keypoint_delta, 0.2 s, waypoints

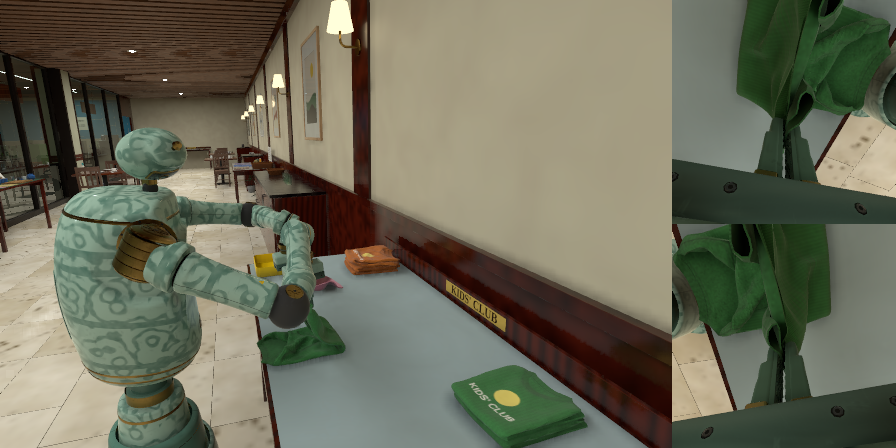R -94 484 1058, 10 99 4, 93 -10 36, 5. L -141 483 1183, 9 99 4, -92 10 -37, 5. Base. Camera 659, -1 23 97, 100 3 0

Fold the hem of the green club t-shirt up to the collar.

R486510495502499502494501498 L486510496494500497502500499 B499500500
